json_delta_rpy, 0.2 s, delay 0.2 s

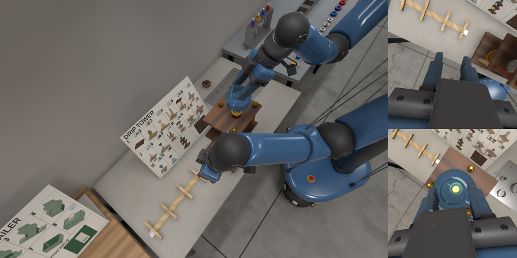R 599 177 449, 49 13 -86, 25 -97 0, 51. L 685 425 363, 33 -9 -94, -26 -97 0, 33. Base. Camera 611 629 988, 18 -47 -86, -98 -15 -12

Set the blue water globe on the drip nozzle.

{"right": {"grip": 0.48}}
